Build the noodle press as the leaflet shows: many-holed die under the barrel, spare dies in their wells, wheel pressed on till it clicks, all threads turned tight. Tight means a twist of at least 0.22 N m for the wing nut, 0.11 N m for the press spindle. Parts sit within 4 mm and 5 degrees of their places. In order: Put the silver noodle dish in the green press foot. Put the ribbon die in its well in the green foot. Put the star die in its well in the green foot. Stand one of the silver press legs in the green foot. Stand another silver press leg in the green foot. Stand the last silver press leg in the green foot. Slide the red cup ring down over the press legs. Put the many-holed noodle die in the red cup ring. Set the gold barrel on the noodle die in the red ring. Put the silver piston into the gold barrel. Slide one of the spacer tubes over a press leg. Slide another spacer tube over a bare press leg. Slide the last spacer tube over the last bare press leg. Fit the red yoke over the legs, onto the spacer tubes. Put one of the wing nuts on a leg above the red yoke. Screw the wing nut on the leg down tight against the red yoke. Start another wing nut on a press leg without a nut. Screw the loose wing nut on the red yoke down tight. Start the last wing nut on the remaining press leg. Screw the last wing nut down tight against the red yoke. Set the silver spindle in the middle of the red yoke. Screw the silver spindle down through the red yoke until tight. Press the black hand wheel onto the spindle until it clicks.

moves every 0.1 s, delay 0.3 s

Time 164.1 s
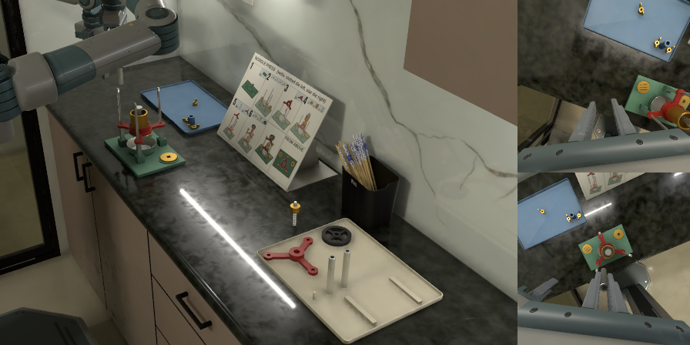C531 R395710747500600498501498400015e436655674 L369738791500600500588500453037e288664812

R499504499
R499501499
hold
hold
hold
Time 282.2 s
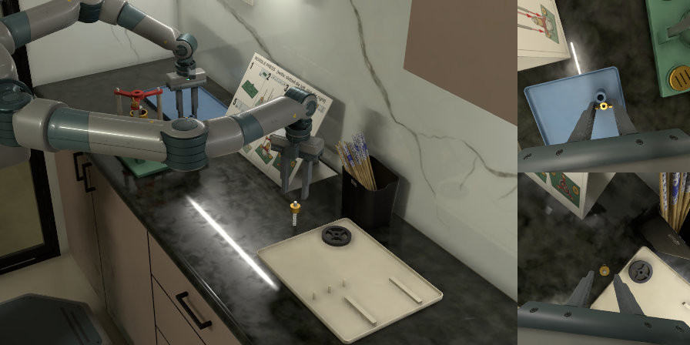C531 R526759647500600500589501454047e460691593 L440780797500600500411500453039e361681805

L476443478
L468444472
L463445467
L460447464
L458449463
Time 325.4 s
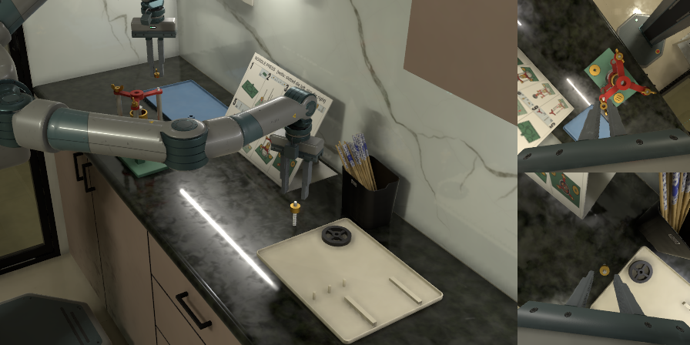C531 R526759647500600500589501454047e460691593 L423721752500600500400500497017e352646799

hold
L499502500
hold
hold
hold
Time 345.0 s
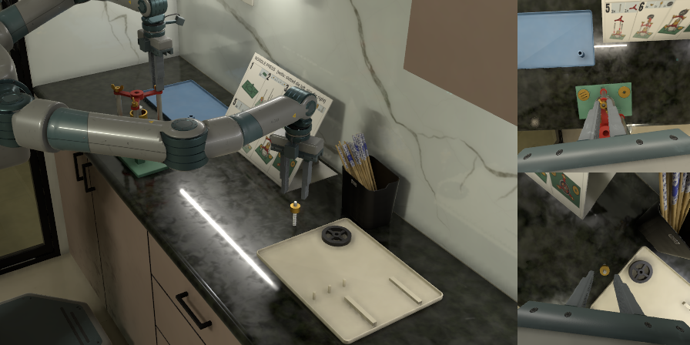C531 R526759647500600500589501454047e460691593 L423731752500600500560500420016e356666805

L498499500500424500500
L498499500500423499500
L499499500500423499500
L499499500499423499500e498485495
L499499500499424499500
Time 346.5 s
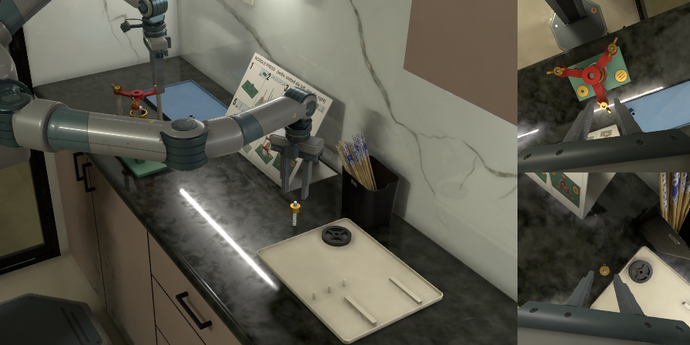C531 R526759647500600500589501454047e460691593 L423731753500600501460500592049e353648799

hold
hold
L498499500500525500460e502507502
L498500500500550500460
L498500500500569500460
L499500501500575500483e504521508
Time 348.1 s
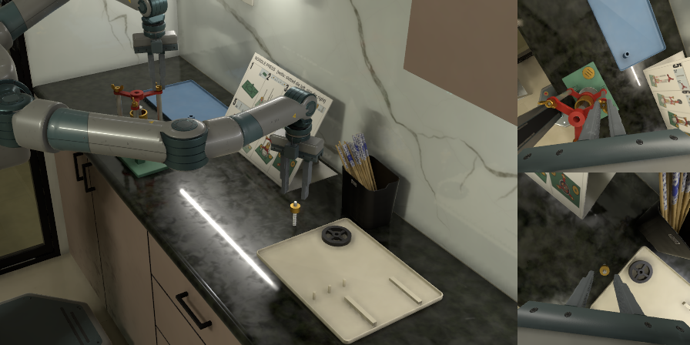C531 R526759647500600500589501454047e460691593 L423731753500600500599500514016e355661804

L499500501501555500500
L499500501500510500500
L499500501500467500533e501494497
L499500501500439500500
L499499500500427500500
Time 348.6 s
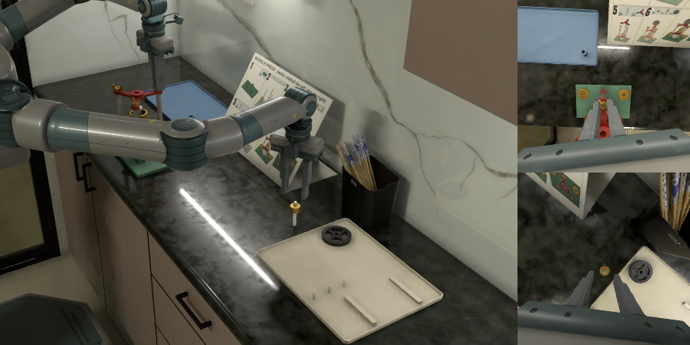C531 R526759647500600500589501454047e460691593 L423731753501600500563500423016e356667805

L499498500500424500500e500484494
L499498499500423499500
L499499500500423499500
L498499500499424499500
L498499501499424499500e498485495
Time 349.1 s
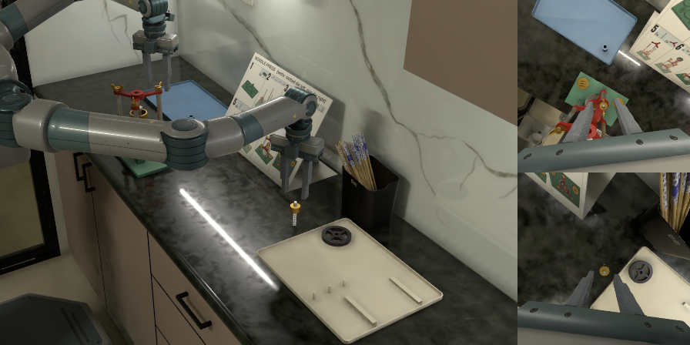C531 R526759647500600500589501454047e460691593 L423732753500600500598500481049e355663804

L498499501499424499500
L498499500500423500500
L499499500500423500500e500482491
L499499500500423500500
L499499500500425499460
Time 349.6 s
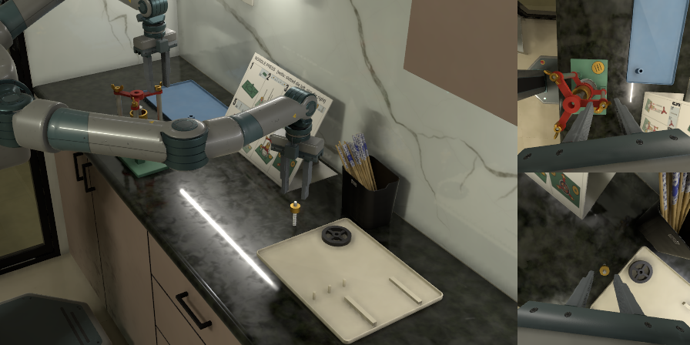C531 R526759647500600500589501454047e460691593 L423732753500600500564499577049e354656803

L498499500500461499460
L498499500500509499465
L499499501500549500500e503514505
L499499501500569500500
L499499501500575500500
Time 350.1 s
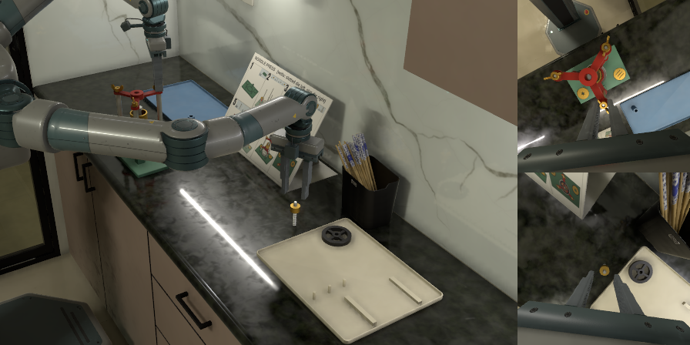C531 R526759647500600500589501454047e460691593 L423732753500600501470499595016e353649799

L499499501500576500500
L499499501500576500500e505518505
L499499501501576500500
L499499501501576500500
L499499501501577500500
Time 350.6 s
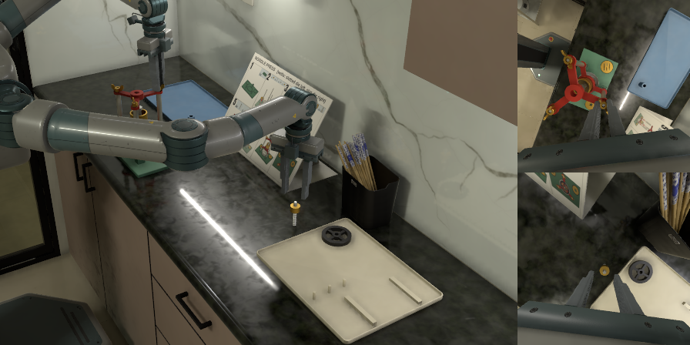C531 R526759647500600500589501454047e460691593 L423732752500600500551500586016e354655802

L499499501501577500500e504516503
L499499501501577500500
L499499501501576500500
L499499501501576500500
L500499501501569500500e504512501
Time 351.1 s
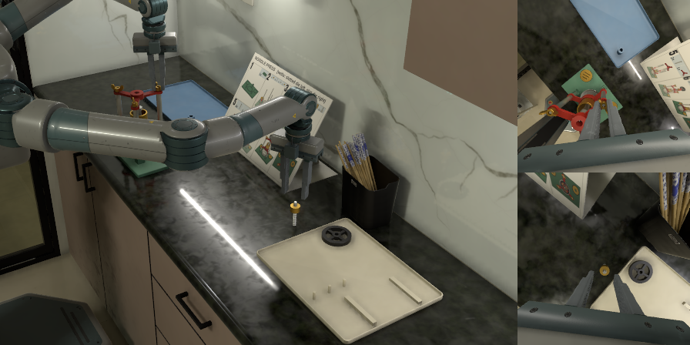C531 R526759647500600500589501454047e460691593 L423732752500600500600500497016e355662804

L500499501501548500500
L500499501501526500500
hold
hold
hold
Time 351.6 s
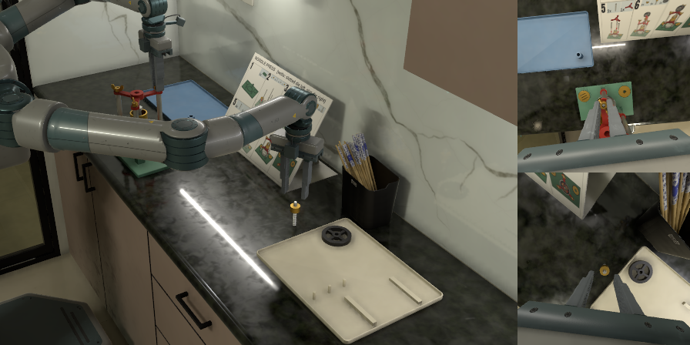C531 R526759647500600500589501454047e460691593 L423732753500600500553500415016e356667805

L499499500500500500500
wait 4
L499499500500500500500
hold
hold
hold
L499499501500476499533e499491498
L500499501500453499500
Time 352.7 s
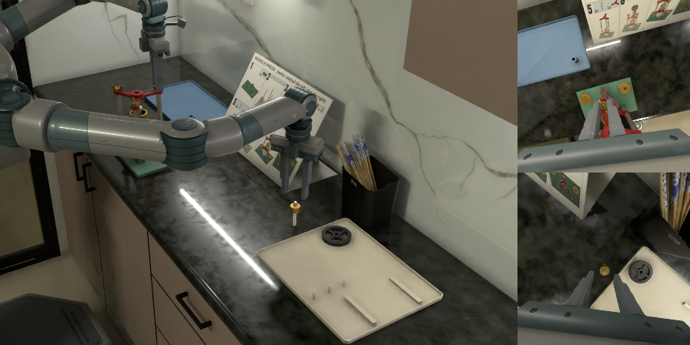C531 R526759647500600500589501454047e460691593 L423732753500600500545500411016e356667805

L500499501500434499500e499482495
L499499500500427500500
L498499500500425500500
L498499500499424500500e499486495
L498499500499424499500
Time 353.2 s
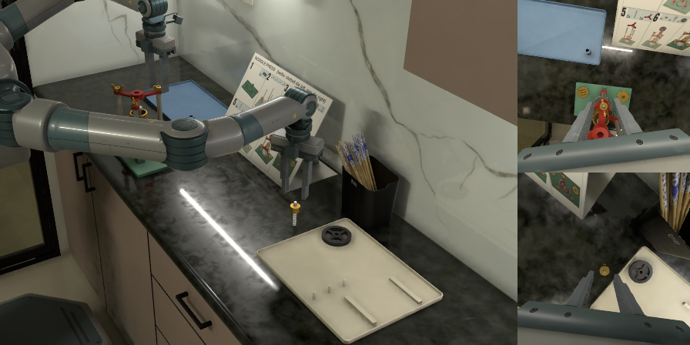C531 R526759647500600500589501454047e460691593 L423732753501600501582500442049e356664805

L498499500500424499500
L499499500500424499500e499484493
L499499500500423499500
L499498500500423499500
L498498500499423499500e499482492
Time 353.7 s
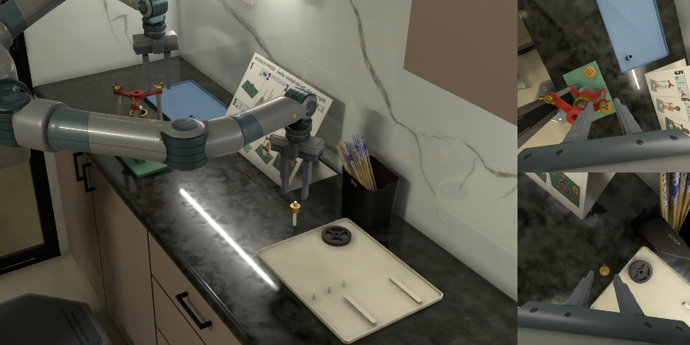C531 R526759647500600500589501454047e460691593 L423732753500600501590500543049e355657803

L498499501499423499500
L498499501500422499500
L498500500500440500460
L499499500500484500460e502497496
L499499500500530500460
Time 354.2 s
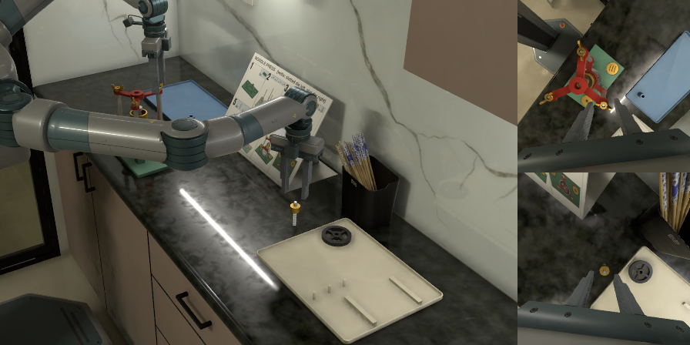C531 R526759647500600500589501454047e460691593 L423732753500600500505500600049e353650800

L499499501500561500483
L499499501500574500500e504521509
L499499501500577500500
L499499501500578500500
L499499501500578500500
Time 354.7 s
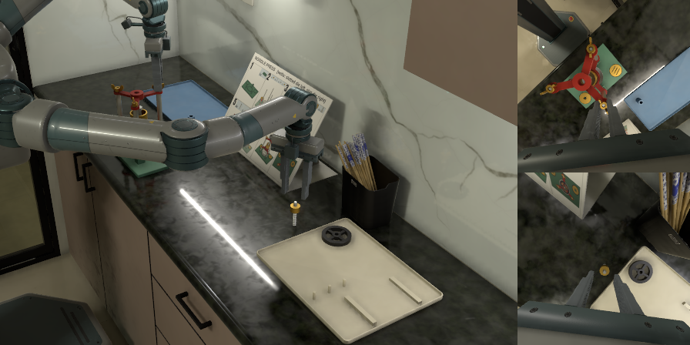C531 R526759647500600500589501454047e460691593 L423732752500600500510500600016e353649799

L499499501501578500500e504519505
L499499501501578500500
L499499501501573500500
L499499501500560500500
L499499501500546500500e503508501
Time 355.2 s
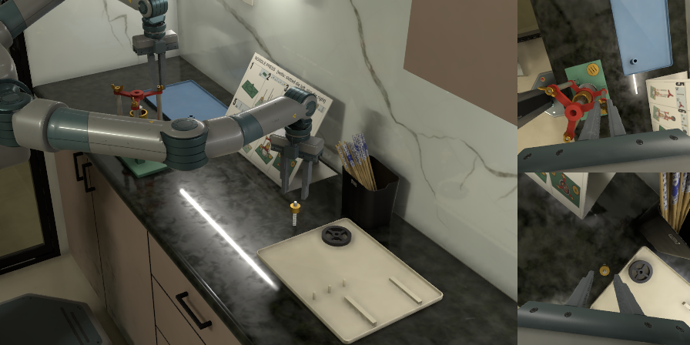C531 R526759647500600500589501454047e460691593 L423732752500600500593500537016e355657803

L499499501500536500500
L499499501500530500500
L500499501501523500500
L500499501501517500500
L499499500500499500500
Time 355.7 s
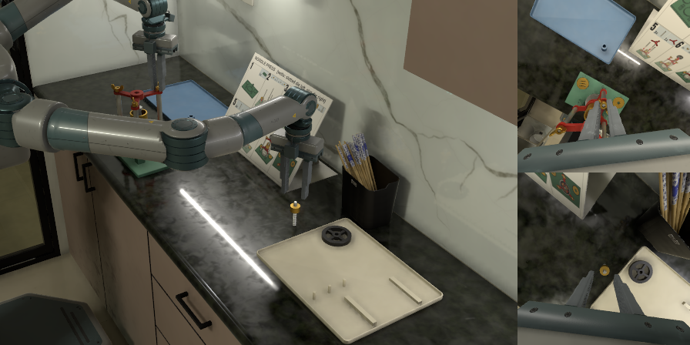C531 R526759647500600500589501454047e460691593 L423732752500600500594500465016e355661804

hold
hold
hold
hold
L498499500500503499500
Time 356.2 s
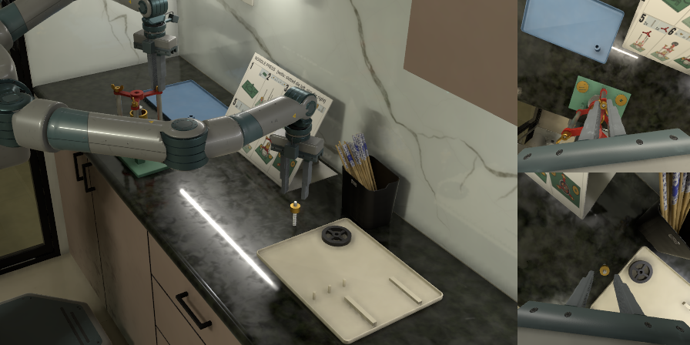C531 R526759647500600500589501454047e460691593 L423732752500600500589500454016e355662804

L498499500500507500500
L498499501500510500500
L499499501500512500500
L499499500500512500500
L499499500500512500500
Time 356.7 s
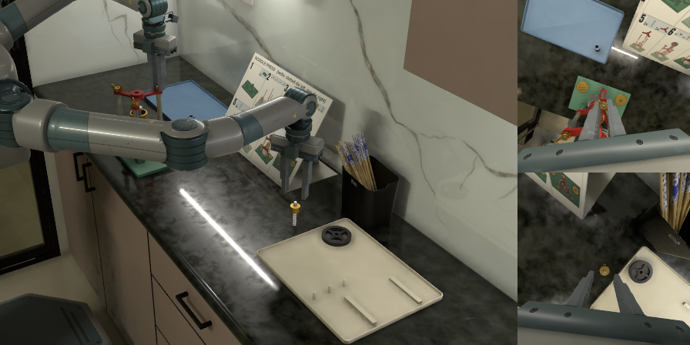C531 R526759647500600500589501454047e460691593 L423732752500600500588500452016e355662804

hold
hold
hold
hold
L498499500500502499515
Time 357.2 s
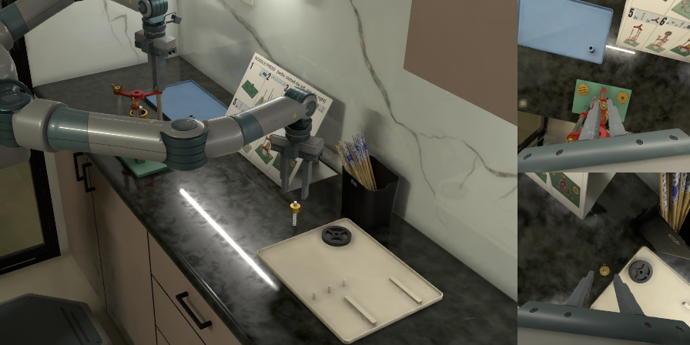C531 R526759647500600500589501454047e460691593 L423732753500600500581500441016e356664805

hold
L498500501500501500500
hold
R498499500500500500494 L498499501
R500505501 L499493500
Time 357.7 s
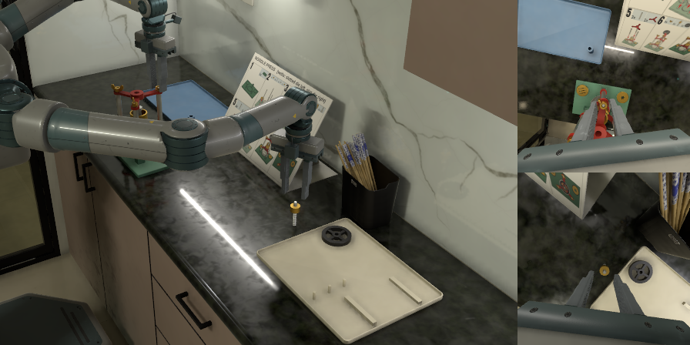C531 R526759647500600500589501454047e460691593 L423732752500600500580500439031e355664805

R501513502 L498486501
R501523503 L496476504
R501530502 L492471511
R500528501 L484474523e479489511
R499520501500500499497 L476483536e469495520
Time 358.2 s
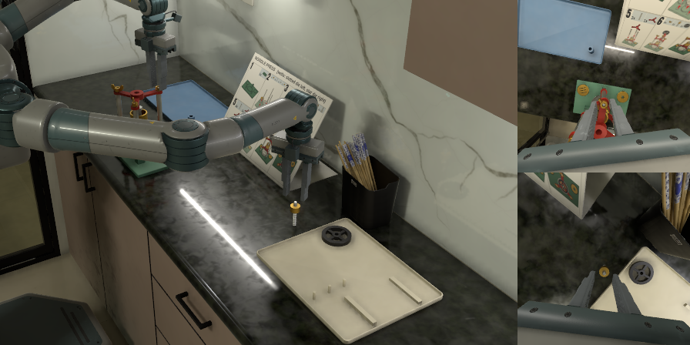C531 R527761647499600500589501454041e460692593 L423730753500600500579500439031e355663804

R498511501 L469494549e459504528
R498504501500500499462 L465503557e453510531
L463510560e451515531
L463515560500500500500e450518529
L463519559e450520527
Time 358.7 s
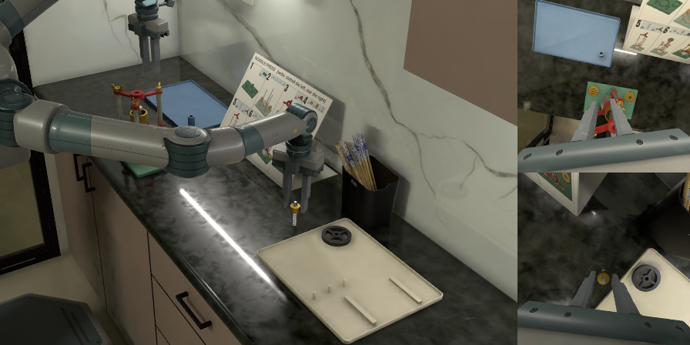C531 R527771648500600500589500454027e460696595 L416722765500600500579500439031e346659810

L464522558e451522524
L468524552e458521519
L473524544e464520515
L480521531e475516510
L487517520e485512506
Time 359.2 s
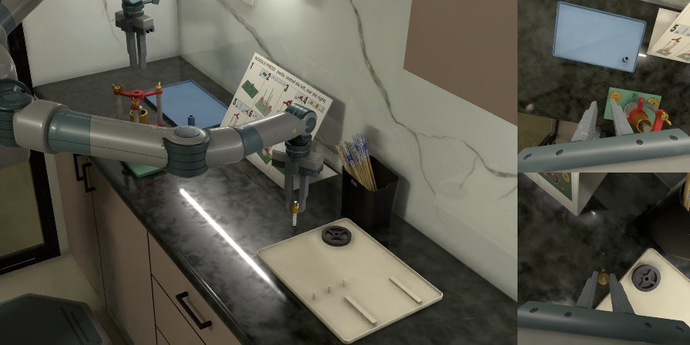C531 R527771648500600500589500454027e460696594 L401729789501600500579499439031e325666822

L492513510
L496509506
L497505502500500500500
L498502501
hold
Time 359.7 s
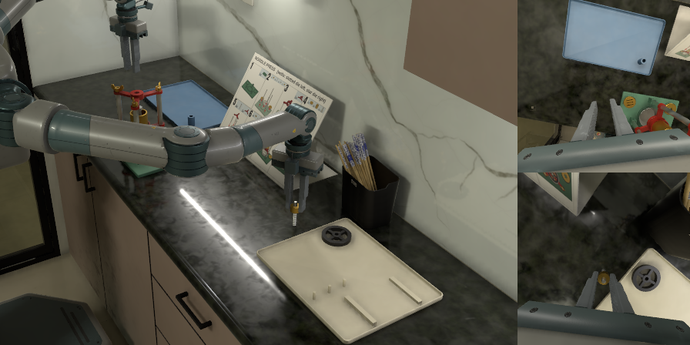C531 R527771648500600500589500454027e460697594 L395737799500600500579500439031e314672826

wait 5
L500499499
hold
hold
hold
hold
R498494500
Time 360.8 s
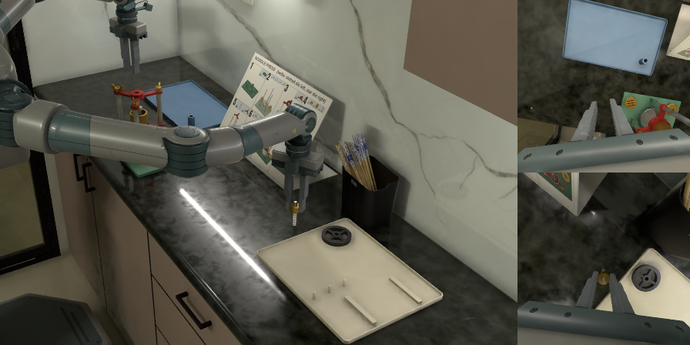C531 R527771648500600500589500454027e460697594 L394738800500600500579500439031e313673826

R498487500
R496480502500497500500
R493475504500492500500
R484470511500483500500
R475468519500475500500e499485499
R466466527500468500500e500483500
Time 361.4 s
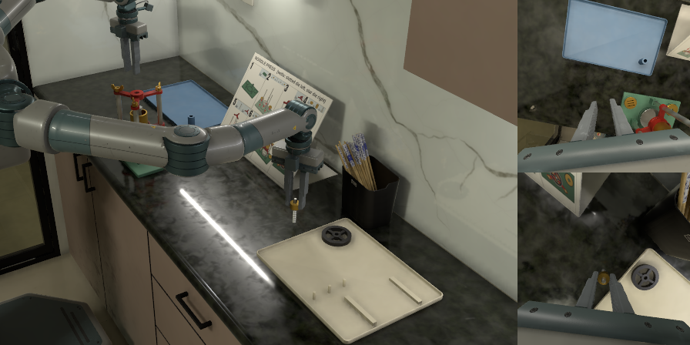C531 R527767648500600500590500455027e460696594 L395738800500600500579500439031e313673826

R461467531500465500500
R458469532500463501500 L498500500
R458472532500462501500
R458473532500462501500
R458475533500461501500
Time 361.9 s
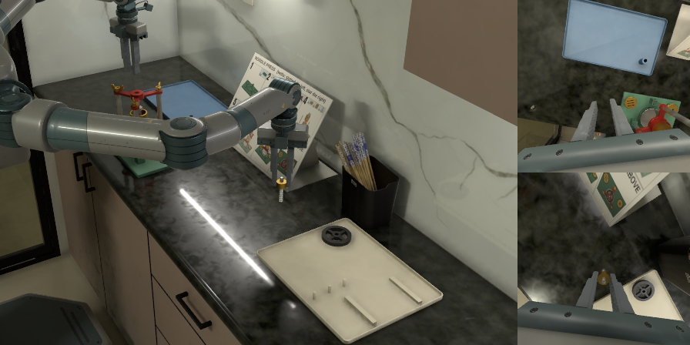C531 R516755657501600500600499492027e460690592 L395738800500600500579500439031e313673826

R457476533500462500500e503489513
R457476533500462500500
R457476533500462500500
R456477534500462501500
R456477534500462501500
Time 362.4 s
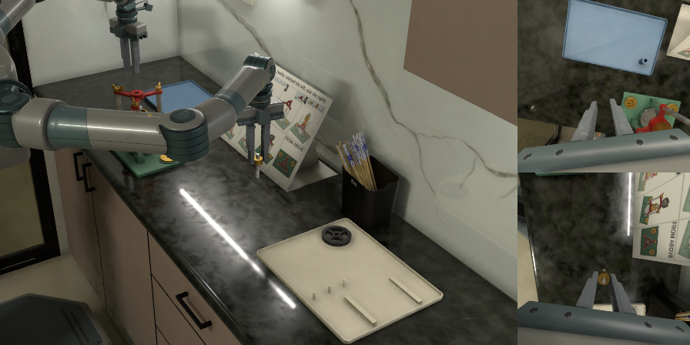C531 R499745670500600500590500544027e460686594 L395738800500600500579500439031e313673826

R455477535500462501500
R455477535500462501500e504489528
R454477535500461501500e503487528
R455478535500461500500e503488532
R455478535501462500500e502487532
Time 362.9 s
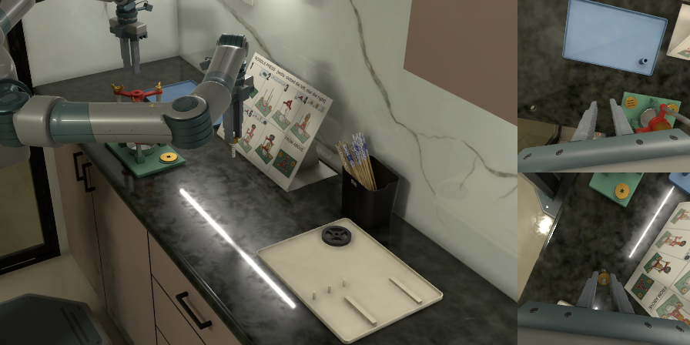C531 R482736684500600500555500584027e461682601 L394738800500600500579500439031e313673826

R455479535501462500500
R454478535500462501500
R454479534500462501500
R454479534500462501500
R455480535501462500500
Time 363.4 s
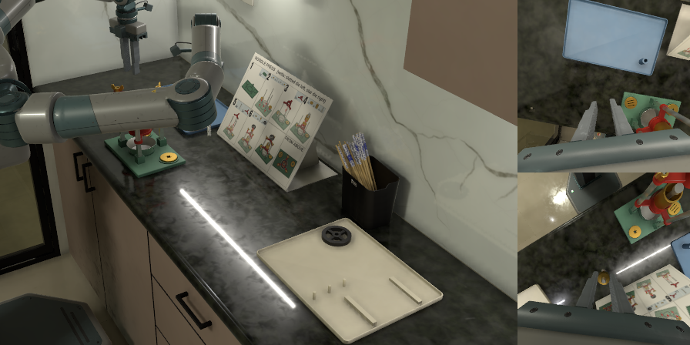C531 R464728699500600500504500600027e462676613 L394738800500600500579500439031e313673826

R455481534501462500500e494482541
R456481534500462500500e491475540
R456482533500462500500e490477541
R456482533500462501500e490485543
R457483533501462501500e489490544
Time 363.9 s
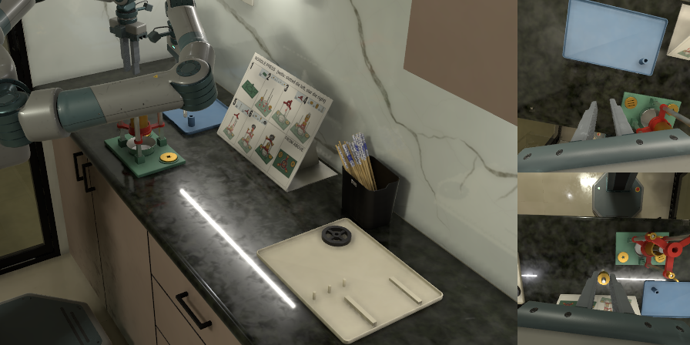C531 R446720713500600500452500588027e462672630 L394738800500600500579500439031e313673826

R457484533501462501500e487490545
R456484534501462500500e483481543
R453484536501462500500e480480546
R451485537501463500500e478484548
R454490535501466500500e479493547
